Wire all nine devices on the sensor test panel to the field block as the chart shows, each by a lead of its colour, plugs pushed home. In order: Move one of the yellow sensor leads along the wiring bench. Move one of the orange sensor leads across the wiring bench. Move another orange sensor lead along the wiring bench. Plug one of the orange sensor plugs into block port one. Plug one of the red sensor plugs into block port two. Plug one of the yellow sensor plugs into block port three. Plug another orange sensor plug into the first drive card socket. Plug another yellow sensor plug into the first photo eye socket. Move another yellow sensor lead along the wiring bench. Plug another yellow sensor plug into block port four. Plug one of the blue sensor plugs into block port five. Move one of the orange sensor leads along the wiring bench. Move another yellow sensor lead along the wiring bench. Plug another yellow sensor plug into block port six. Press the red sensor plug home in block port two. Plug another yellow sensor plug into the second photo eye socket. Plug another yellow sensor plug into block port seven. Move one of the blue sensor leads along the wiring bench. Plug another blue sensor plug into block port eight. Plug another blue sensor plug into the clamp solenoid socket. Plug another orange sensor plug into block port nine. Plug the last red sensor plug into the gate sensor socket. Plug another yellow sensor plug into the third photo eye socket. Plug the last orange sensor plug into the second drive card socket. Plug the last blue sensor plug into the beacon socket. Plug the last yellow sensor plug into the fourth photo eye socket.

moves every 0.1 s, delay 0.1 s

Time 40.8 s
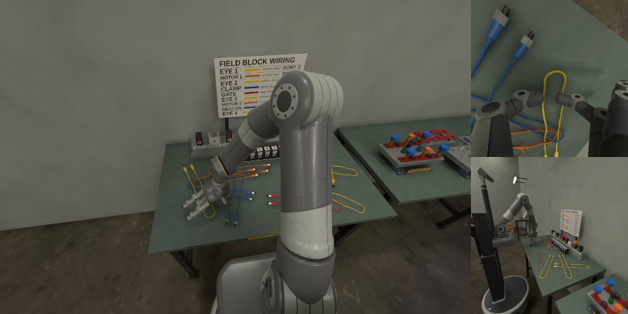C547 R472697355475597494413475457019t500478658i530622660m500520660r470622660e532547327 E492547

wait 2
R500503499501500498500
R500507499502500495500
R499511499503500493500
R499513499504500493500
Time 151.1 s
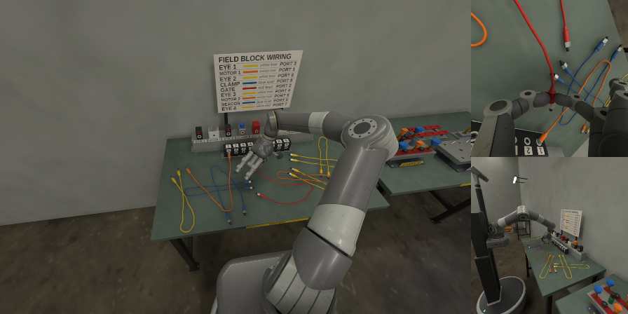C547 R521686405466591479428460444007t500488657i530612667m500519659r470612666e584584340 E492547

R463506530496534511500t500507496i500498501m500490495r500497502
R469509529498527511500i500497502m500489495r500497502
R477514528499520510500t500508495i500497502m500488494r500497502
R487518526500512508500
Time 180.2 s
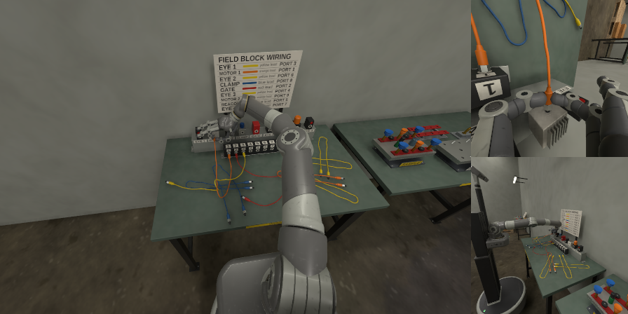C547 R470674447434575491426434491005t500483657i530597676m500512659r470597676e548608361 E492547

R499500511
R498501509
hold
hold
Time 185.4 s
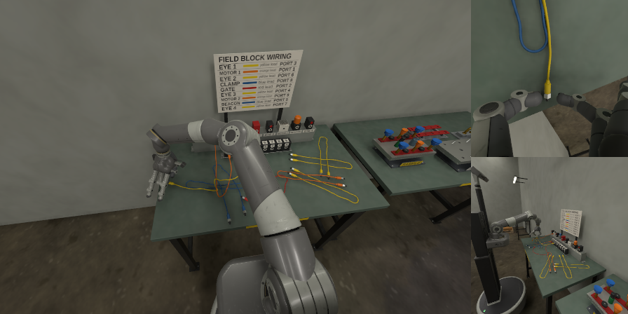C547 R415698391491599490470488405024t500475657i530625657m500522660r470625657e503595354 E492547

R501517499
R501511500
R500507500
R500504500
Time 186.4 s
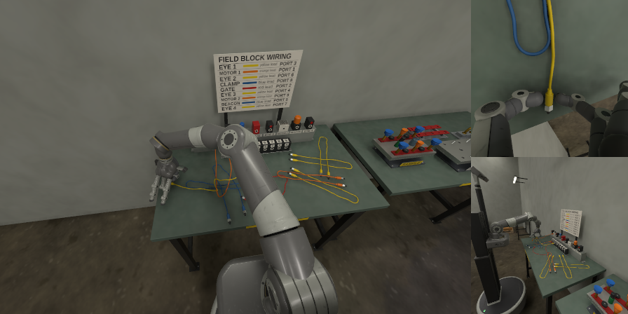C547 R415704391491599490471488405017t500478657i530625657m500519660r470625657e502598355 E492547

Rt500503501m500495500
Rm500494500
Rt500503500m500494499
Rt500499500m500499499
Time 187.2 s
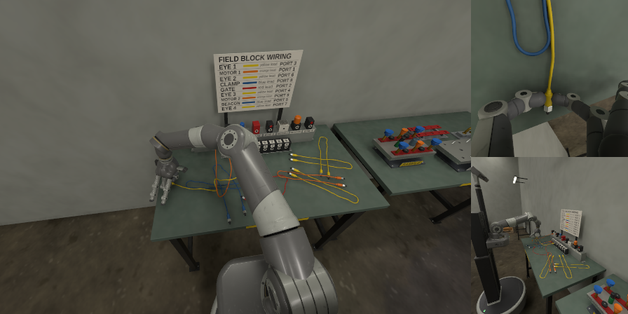C547 R415704391491599490471488405006t500482657i530621661m500512659r470621661e502598355 E492547

Rt500513494i500492506m500481489r500492506
Rt500513494i500492506r500492506
Ri500492505m500480488r500492505
Rt500513493i500492505m500479487r500492505
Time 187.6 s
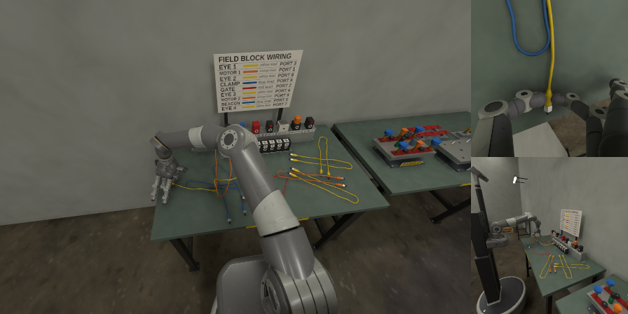C547 R415704391491599490471488405006t500483657i530611668m500512659r470611668e502598355 E492547

R500495500i500492505r500492505
R501488500500501500500i500492505r500492505
R504476503500503500500e508489500
R507467507500506500500
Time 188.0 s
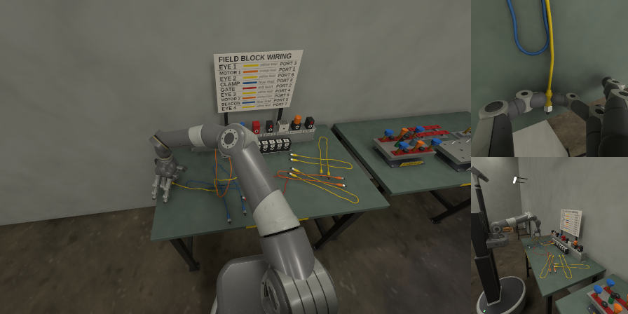C547 R416702391491599490470488405005t500483657i530603673m500512659r470603673e503597354 E492547

R513459514500511500500
R518457519500516500500
R524462525499520500500
R529471530499524500500
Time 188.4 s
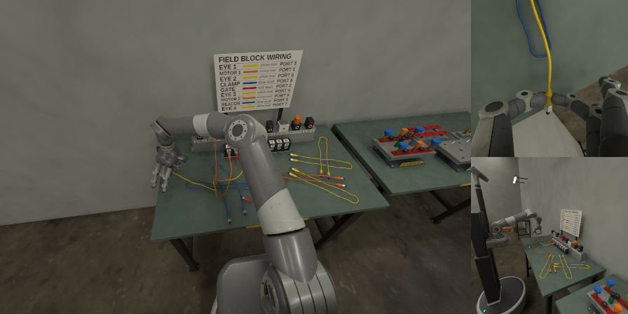C547 R422683398489599493451488414005t500483657i530600675m500512659r470600675e511585353 E492547

R533483535500528500500
R537492538500531500500
R538495540500532500500
R537493540500532500500e516500503
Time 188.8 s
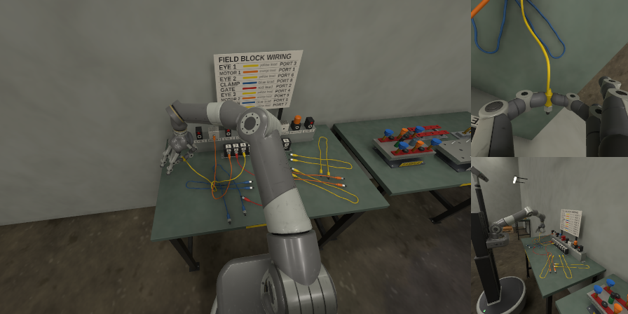C547 R438676414487599498418488444005t500483657i530600675m500512659r470600675e520581353 E492547

R532491537500527501500e512504505
R524492535499521502500
R513498532499513503500
R504504528500506503500
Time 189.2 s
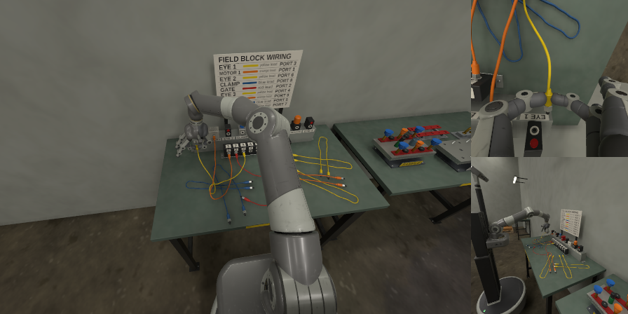C547 R449672429485599502404486476005t500483657i530600675m500512659r470600675e523583354 E492547

R499505520500502503500
R498504512
R499502506
hold
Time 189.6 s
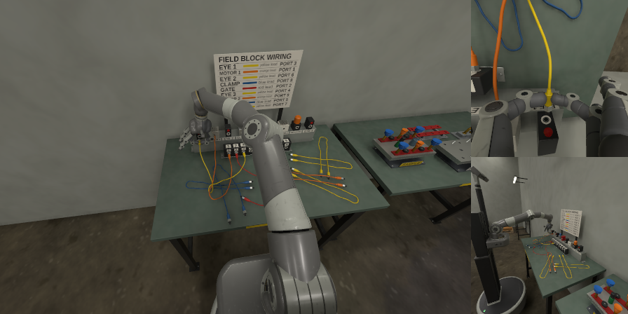C547 R450674438481598501403481482005t500483657i530600675m500512659r470600675e520591357 E492547

R500500500500500501500
hold
hold
R501499501
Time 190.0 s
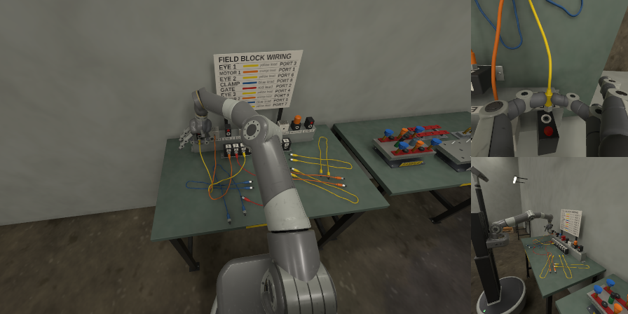C547 R450674438480598502404481482005t500483657i530600675m500512659r470600675e520592357 E492547

R501497503498500499500
R501498505497499499500
R499499506497499499500
R500500506
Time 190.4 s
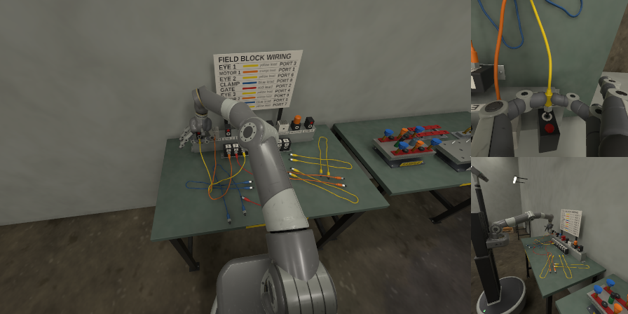C547 R450674440481598499404481482005t500483657i530600675m500512659r470600675e517595357 E492547

R499501506
R499502506
R498501507
R499500508
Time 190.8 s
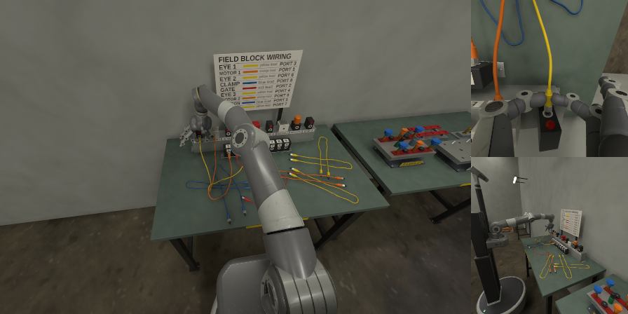C547 R450674443481598497404481482005t500483657i530600675m500512659r470600675e509602358 E492547

R499500509
R500500510
R499500508
R500500506501500500500
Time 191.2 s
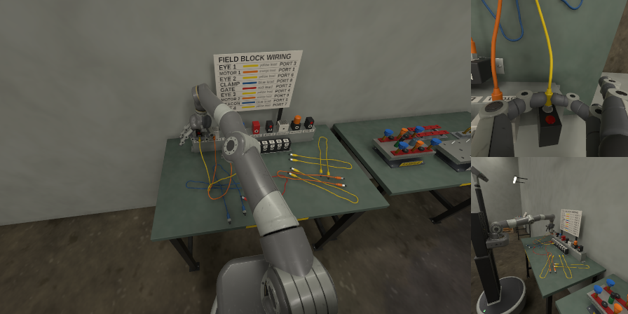C547 R449674445481598497404481482005t500483657i530600675m500512659r470600675e503609358 E492547

R501501504
hold
hold
R502501502e509490503
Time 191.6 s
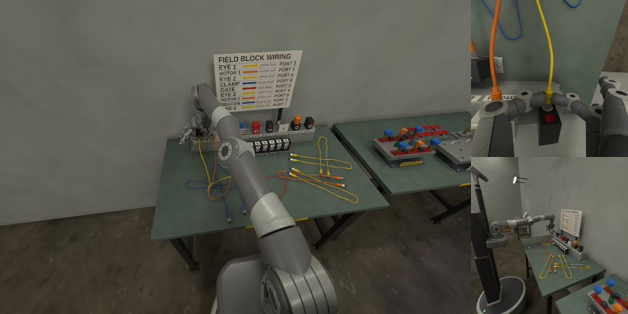C547 R449674446481598497404480482005t500483657i530600675m500512659r470600675e500612357 E492547

R502501500t500510494m500483490
Rt500503498m500494497
Rt500499500m500501500
R501501500t500498500m500502500
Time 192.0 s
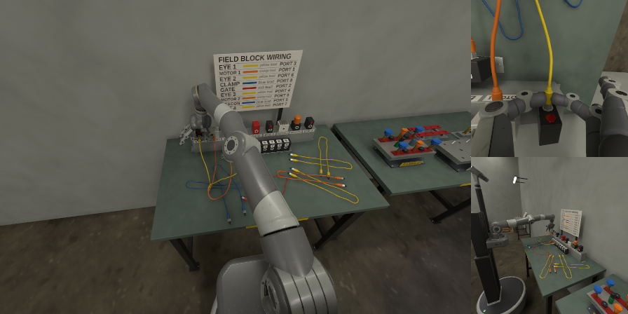C547 R449674445481598498404481482006t500483657i530600675m500512660r470600675e505607358 E492547

Rt500496500m500503500
Rt500495500m500504500
Rt500493500i500512493m500509500r500512493
Rt500496501i500515491m500510500r500515491
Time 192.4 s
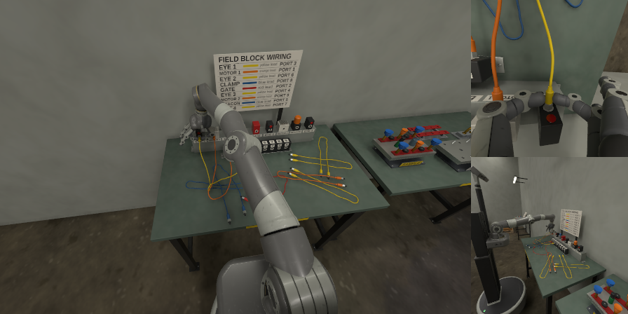C547 R450674445481598498404481482014t500479657i530600675m500516660r470600675e506606358 E492547

Ri500513491m500506500r500513491
Ri500509493m500501501r500509493
Ri500508493m500499500r500508493
Ri500510492r500510492
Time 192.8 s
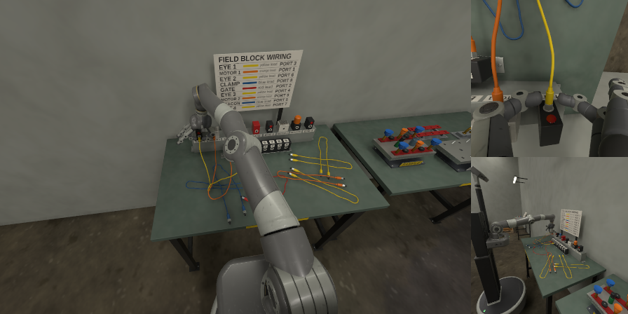C547 R450674445481598498404481482025t500475658i530616664m500523660r470616664e506606358 E492547

R500499499
R501497498
R502493495i500501499r500501499
R503487487500500498500
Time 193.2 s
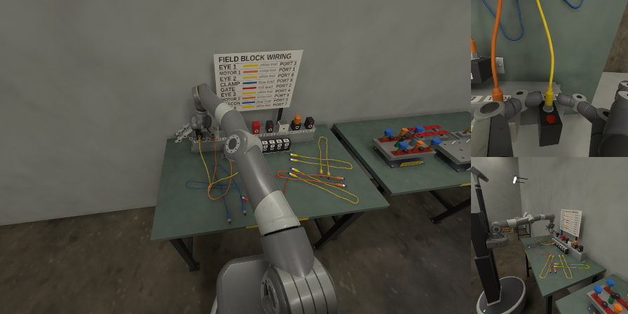C547 R450674445481598498404481482024t500475658i530624657m500523660r470624657e507605358 E492547

R505483479501500495500
R506483470501500493500i500502498r500502498
R506484464501500492500
R507486459501500494500e522457485
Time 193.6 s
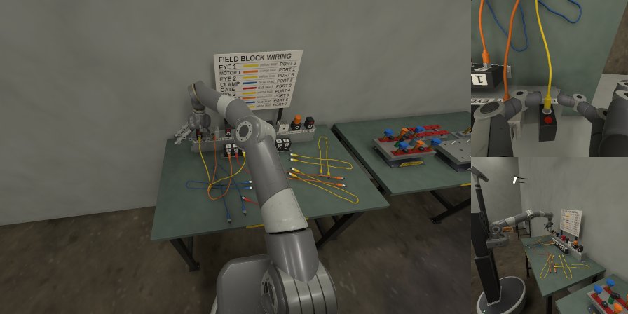C547 R452667434489599500402489482024t500475658i530623659m500523660r470623659e517583353 E492547

R507489455500500496500e525460483
R510491453e525463482
R514493451e528464479
R522495454499500501500e532466477
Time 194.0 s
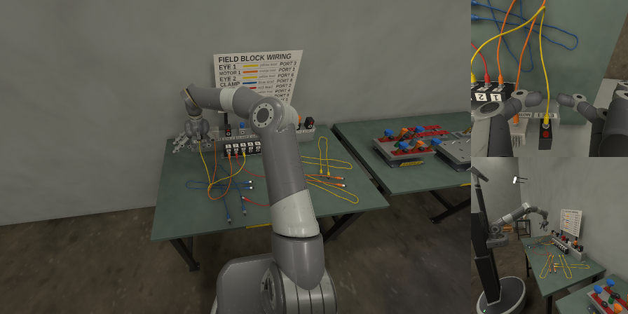C547 R456662414494600501402494482024t500475658i530623659m500523660r470623659e530565344 E492547

R534498461e537470476
R545501469499501502500
R551502474499501503500
R554502476499501504500
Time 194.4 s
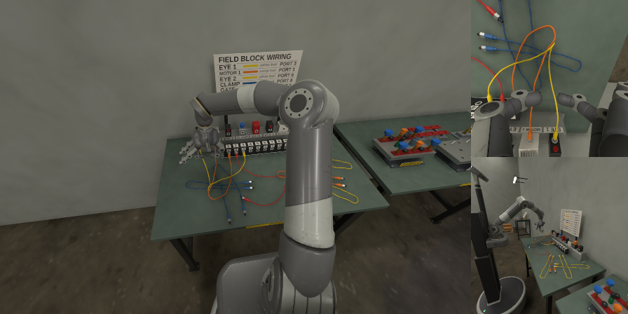C547 R469662399492600502402493483024t500475658i530623659m500523660r470623659e542555336 E492547

R555503477499501504500
R555503478499501503500
R555503478499502503500e535488467
R554503478500502503500e533490466
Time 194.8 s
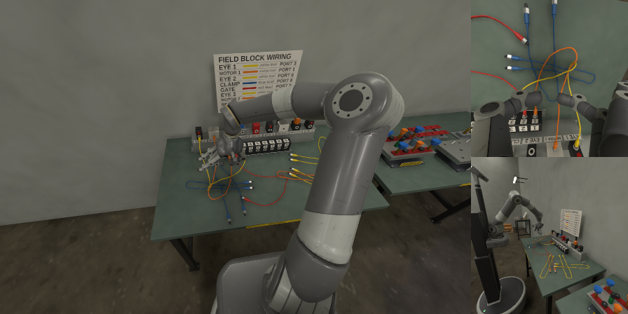C547 R496663387486599502402487484024t500475658i530623659m500523660r470623659e563545317 E492547

R552503478500501503500e528491466
R544502481499501502500e523494471
R531502487499501501500
R519501492
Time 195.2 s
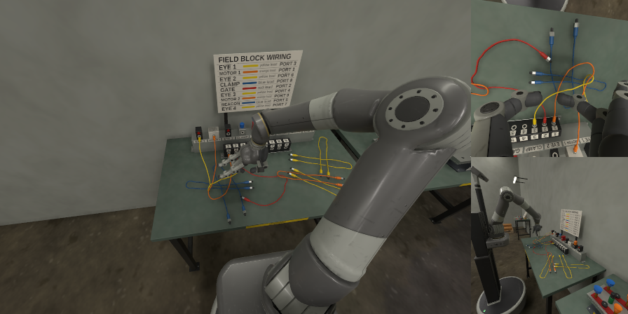C547 R517664378482598503402483487024t500475658i530623659m500523660r470623659e573542304 E492547

R508501497
hold
R499500500500500500500
hold
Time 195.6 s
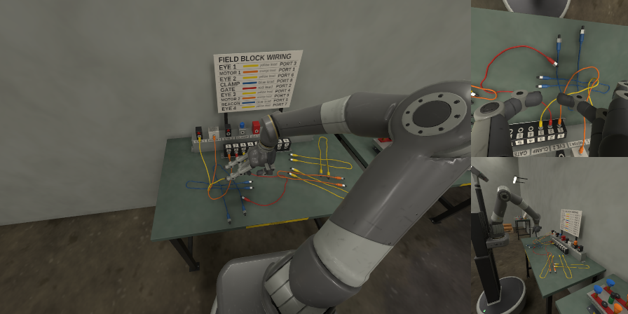C547 R520664376482598503402483487024t500475658i530623659m500523660r470623659e574542302 E492547

hold
B500500499
R500500501 B500500495
B500500487
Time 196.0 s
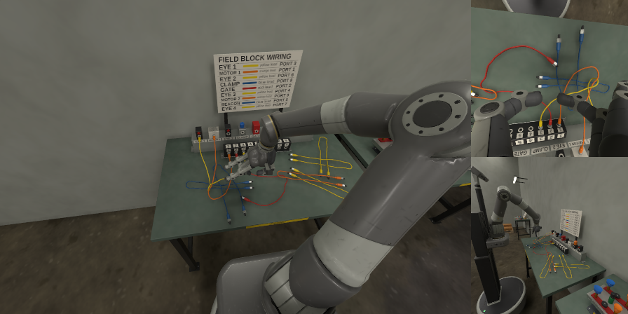C547 R520664376482598503402482487024t500475658i530623659m500523660r470623659e574541302 E492547

B500500479
R501500500 B500500472
B500500466
B500500460
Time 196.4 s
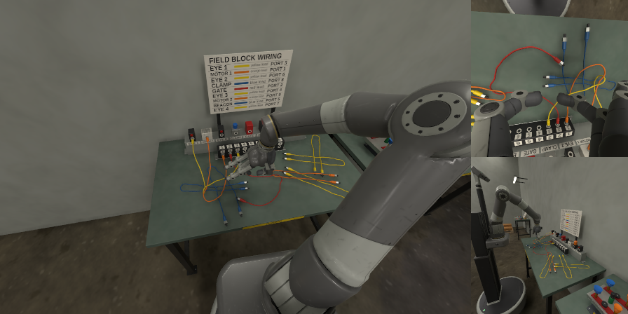C547 R521664376482598503402483487024t500475658i530623659m500523660r470623659e575542302 E492547

B500500453
R501500500 B500500447
B500500442
B500500437
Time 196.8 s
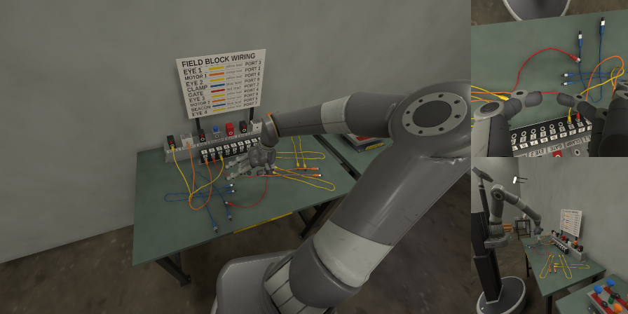C547 R521664376482598503402483487024t500475658i530623659m500523660r470623659e574542302 E492547

B500500432
B500500428
B500500425
R501500500500501500500 B500500423
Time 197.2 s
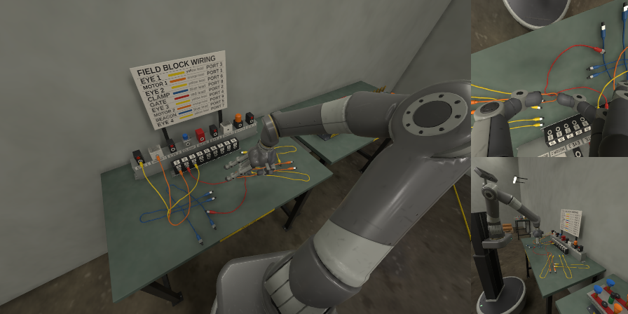C547 R521664376482598503402482487024t500475658i530623659m500523660r470623659e574542302 E492547

B500500421
B500500419
B500500419
B500500419
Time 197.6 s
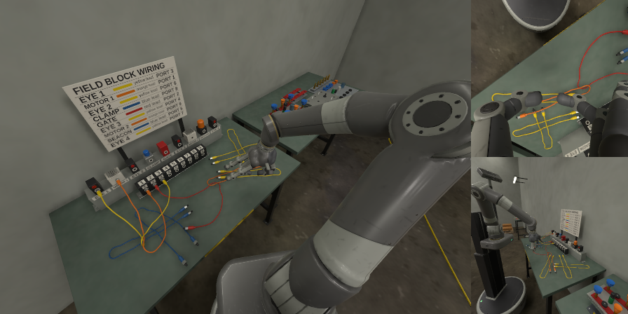C547 R521664376482598503402482488024t500475658i530623659m500523660r470623659e576542301 E492547

B500500419
B500500420
B500500423
B500500426
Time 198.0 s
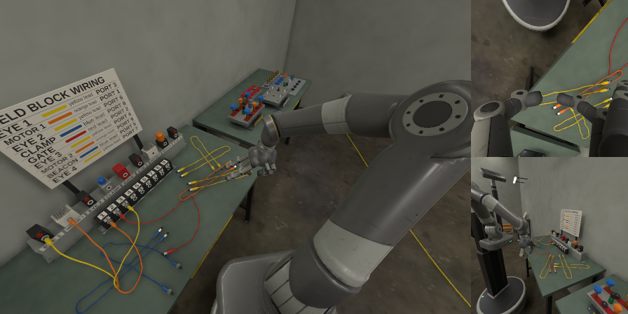C547 R521664376482598503402482488024t500475658i530623659m500523660r470623659e575542301 E492547

B500500429
B500500432
B500500437
B500500442
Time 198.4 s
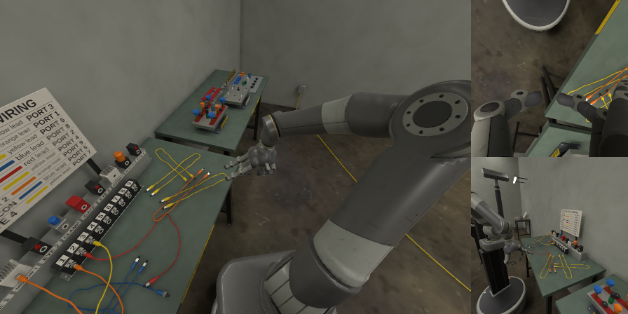C547 R521664376482598503402482488024t500475658i530623659m500523660r470623659e574542302 E492547

R499500500 B500500447
B500500454
B500500460
R499499499 B500500466
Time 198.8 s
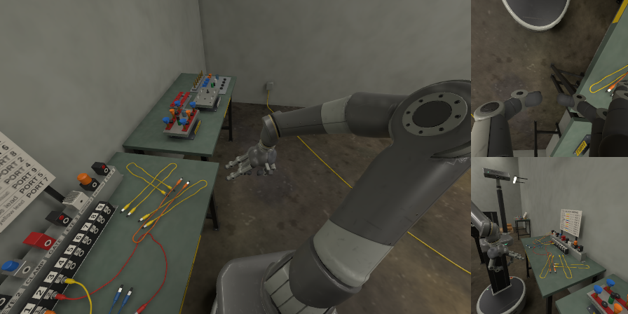C547 R521664376482598503402482488024t500475658i530623659m500523660r470623659e575542302 E492547

B500500473
R499500500500499500500 B500500481
B500500488
hold
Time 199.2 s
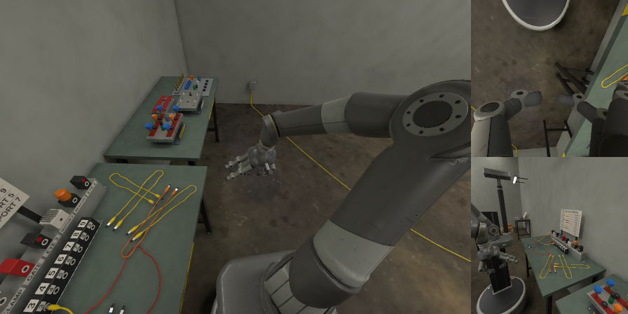C547 R521664376482598503402482487024t500475658i530623659m500523660r470623659e574542302 E492547

B507500499
B520500500
B534500500
B546500500
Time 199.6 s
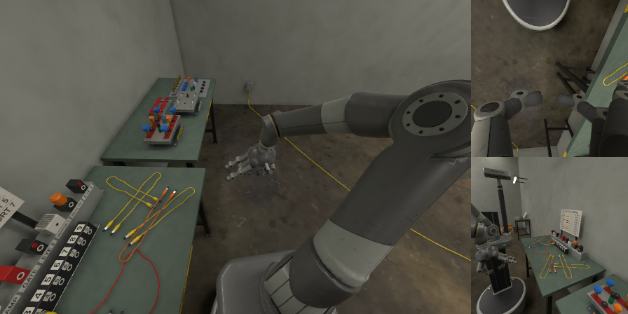C547 R520664376482598504402482487024t500475658i530623659m500523660r470623659e574542305 E492547

B553500500
B556500500
B555500500
B550500500
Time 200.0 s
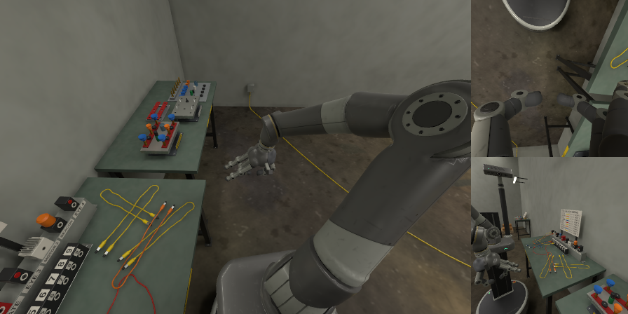C547 R520664376482598503402482487024t500475658i530623659m500523660r470623659e574542305 E492547

B540500500
B528500500
R500499498 B513500500
B503500503
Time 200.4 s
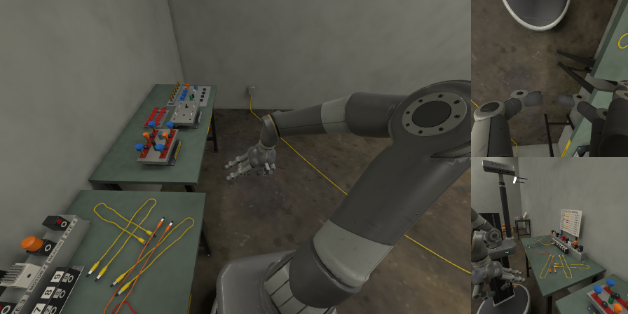C547 R521664376482598503402482487024t500475658i530623659m500523660r470623659e574542302 E492547

B500500509
B501500517
B502500524
R499500500 B503500530
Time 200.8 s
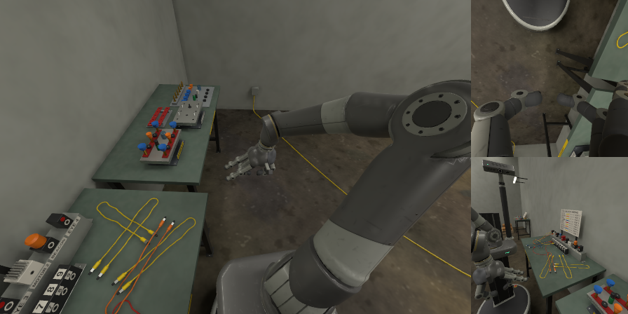C547 R520664376482598503403482487024t500475658i530623659m500523660r470623659e573542303 E492547

B504500537
B504500544
R499500500 B505500550
B506500555
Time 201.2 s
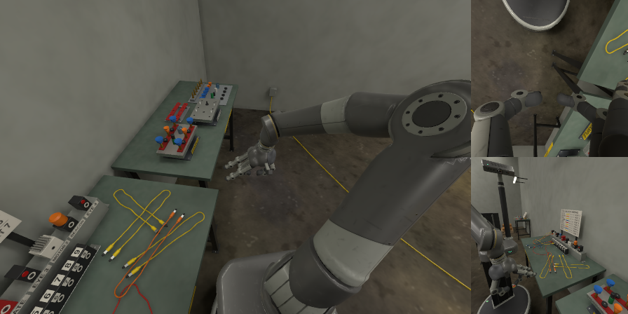C547 R520664376482598503402482487024t500475658i530623659m500523660r470623659e573542303 E492547

B506501560
B506501565
B507501568
B508501572
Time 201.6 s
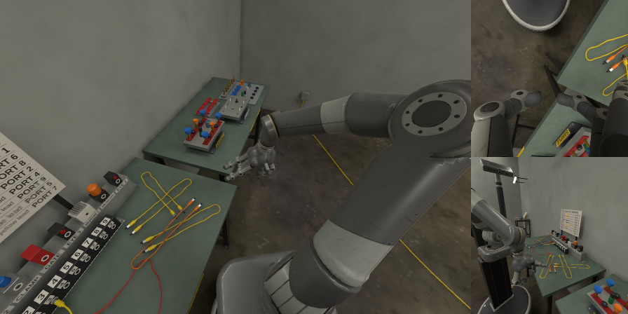C547 R520664376482598503402482487024t500475658i530623659m500523660r470623659e572542304 E492547

B508501575
R499500500 B508501578
B508501580
B508501581
